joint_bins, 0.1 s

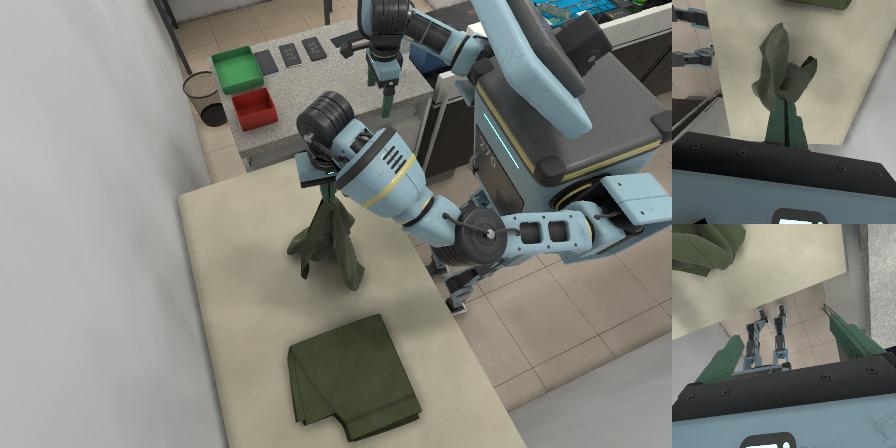R joints 120 47 -64 116 -66 116 -103, 368 -219 414, 2 0 -100, 0 -100 0, 110. L joints 122 4 -67 52 86 -116 -40, 564 54 433, 3 0 -100, 100 -1 3, 2. Torso joints 470. Base. Camera 627 455 1041, -9 -47 -88, -97 24 -3

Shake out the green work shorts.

120 127 127 125 125 128 125 255 121 124 131 119 122 128 122 10 135 128 128 128
